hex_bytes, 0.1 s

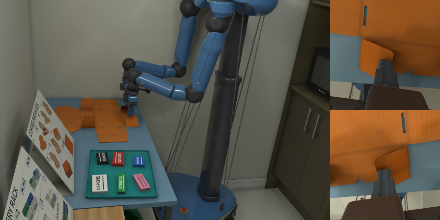R -145 789 1874, 1 99 -10, -24 10 97, 0. L -114 788 1733, -3 99 10, -23 -10 97, 0. Base. Camera 1648, 4 40 92, 100 -9 0

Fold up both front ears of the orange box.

7C882576A7E38AB7FED727F78447758348528EDD72800800800
